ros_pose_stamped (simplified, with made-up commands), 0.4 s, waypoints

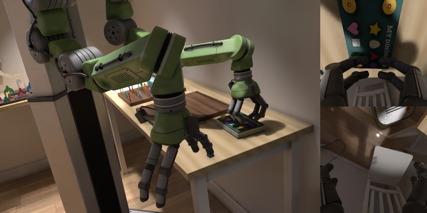R 415 -368 120, 0 0 -100, 29 96 0, 126, tips 19 -94 133, 18 94 134, -18 95 134, -18 -94 134. L 516 110 22, 8 -11 -99, 79 61 0, 19, tips 18 18 131, 18 -18 131, -18 -17 131, -18 17 131. Base. Camera 593 -839 454, -36 87 -34, 93 33 -16
right_pose: {position: {x: 0.4154, y: -0.3679, z: 0.1196}, orientation: {x: -0.146, y: -0.989, z: -0.001, w: 0.003}}
right_gripper: {position: 0.1261}
right_thumb: {thumb_x: 0.0187, thumb_y: -0.0937, thumb_z: 0.1332}
right_index: {index_x: 0.0184, index_y: 0.0940, index_z: 0.1340}
right_middle: {middle_x: -0.0184, middle_y: 0.0946, middle_z: 0.1338}
right_ring: {ring_x: -0.0184, ring_y: -0.0938, ring_z: 0.1336}
left_pose: {position: {x: 0.5157, y: 0.1104, z: 0.0218}, orientation: {x: 0.441, y: 0.895, z: -0.032, w: 0.062}}
left_gripper: {position: 0.0195}
left_thumb: {thumb_x: 0.0178, thumb_y: 0.0177, thumb_z: 0.1311}
left_index: {index_x: 0.0184, index_y: -0.0177, index_z: 0.1308}
left_middle: {middle_x: -0.0184, middle_y: -0.0175, middle_z: 0.1309}
left_ring: {ring_x: -0.0184, ring_y: 0.0175, ring_z: 0.1305}
base: {forward: 0.0000, left: 0.0000, turn_left: 0.000}

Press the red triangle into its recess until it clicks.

right_pose: {position: {x: 0.4150, y: -0.3679, z: 0.1201}, orientation: {x: -0.146, y: -0.989, z: -0.001, w: 0.002}}
right_thumb: {thumb_x: 0.0187, thumb_y: -0.0936, thumb_z: 0.1332}
right_index: {index_x: 0.0184, index_y: 0.0936, index_z: 0.1336}
right_middle: {middle_x: -0.0184, middle_y: 0.0937, middle_z: 0.1337}
right_ring: {ring_x: -0.0184, ring_y: -0.0941, ring_z: 0.1335}
left_pose: {position: {x: 0.5157, y: 0.1104, z: 0.0178}, orientation: {x: 0.442, y: 0.896, z: -0.020, w: 0.047}}
left_gripper: {position: 0.0077}
left_thumb: {thumb_x: 0.0182, thumb_y: 0.0111, thumb_z: 0.1311}
left_index: {index_x: 0.0184, index_y: -0.0109, index_z: 0.1309}
left_middle: {middle_x: -0.0184, middle_y: -0.0108, middle_z: 0.1309}
left_ring: {ring_x: -0.0184, ring_y: 0.0107, ring_z: 0.1305}
